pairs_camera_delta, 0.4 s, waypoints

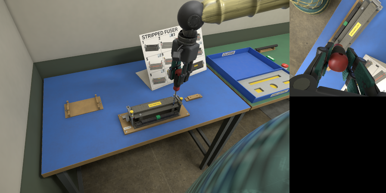R 137 -80 712, -3 72 69, -65 -54 54, 31. Base. Camera 671, 3 -72 -69

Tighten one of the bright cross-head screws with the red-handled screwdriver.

position x=+2 y=-1 z=+0 rotation rx=+1.9 ry=-33.4 rz=-32.1 grip=-9 | base forward=+0 left=+0 turn_left=+0.0
